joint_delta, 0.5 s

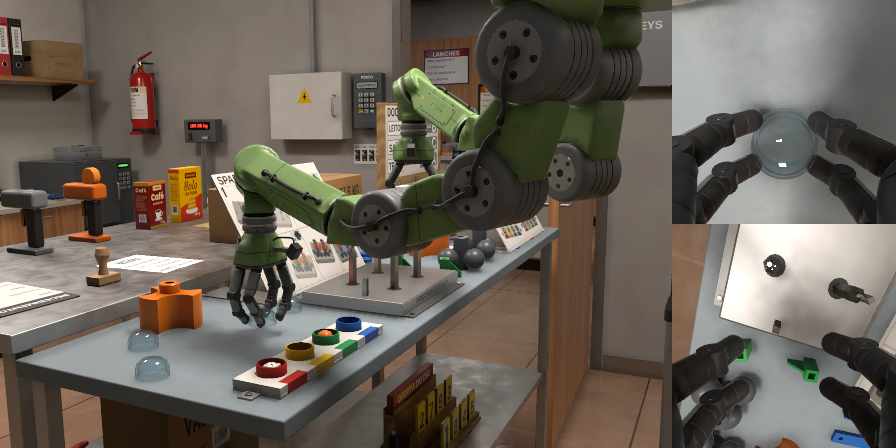R joints 29 8 89 20 112 157 64, 500 -426 1046, 0 0 -100, 94 34 0, 53, tips 18 -35 147, 18 35 147, -18 35 146, -18 -35 146. L joints -15 19 39 49 128 137 43, 584 61 898, 0 -1 -100, 17 99 -1, 30, tips 19 23 146, 18 -23 146, -18 -24 146, -18 25 146. Torso joints 723. Base. Camera -114 1048 1241, 48 -86 -15, -88 -48 -2

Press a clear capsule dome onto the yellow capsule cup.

R500499501500500500500501t500499500i500500500m500500500r500500500 L530309786494327713341486t500494498i500511497m500511497r500487496 B500500500
